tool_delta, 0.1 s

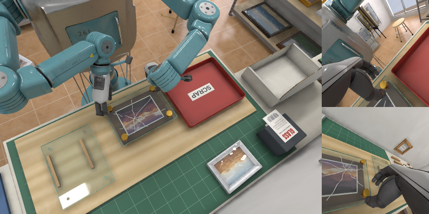R -154 672 340, 0 100 0, -16 0 -99, 43, tips 15 18 124, 24 76 125, 7 76 125. L 13 671 437, -1 100 0, 40 0 -92, 43, tips 15 -18 124, 24 -76 125, 6 -76 125. Base. Camera 768, 6 89 45, 100 -6 0

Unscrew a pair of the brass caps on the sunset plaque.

R499495503500500500501t500500500i500500500m500500500 L498496504500501503501t500500500i500500500m500500500 B500500500
